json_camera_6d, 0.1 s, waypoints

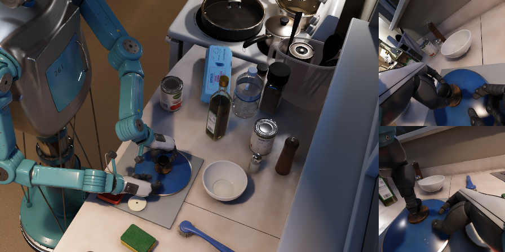R -122 182 1668, 38 -10 92, 85 44 -30, 9, tips 18 30 124, 16 63 124, 7 44 72. L -87 114 1673, -6 63 77, -92 26 -29, 19, tips 8 -25 125, 21 -72 126, 6 -44 69. Camera 1448, 6 -63 -77
{"right": {"position": [-0.122, 0.182, 1.668], "rotation": [0.377, -0.892, -0.250, 0.846, 0.442, -0.298], "gripper": 0.009, "thumb": [0.018, 0.030, 0.124], "index": [0.016, 0.063, 0.124], "middle": [0.007, 0.044, 0.072]}, "left": {"position": [-0.087, 0.114, 1.673], "rotation": [0.382, 0.730, -0.567, -0.922, 0.261, -0.285], "gripper": 0.019, "thumb": [0.008, -0.025, 0.125], "index": [0.021, -0.072, 0.126], "middle": [0.006, -0.044, 0.069]}}

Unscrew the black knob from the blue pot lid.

{"right": {"position": [-0.123, 0.184, 1.674], "rotation": [0.376, -0.892, -0.250, 0.846, 0.441, -0.299], "gripper": 0.013, "thumb": [0.015, 0.026, 0.124], "index": [0.016, 0.067, 0.126], "middle": [0.007, 0.044, 0.072]}, "left": {"position": [-0.087, 0.114, 1.674], "rotation": [0.383, 0.731, -0.565, -0.922, 0.260, -0.288], "gripper": 0.004, "thumb": [0.017, -0.032, 0.123], "index": [0.016, -0.063, 0.124], "middle": [0.006, -0.044, 0.068]}}
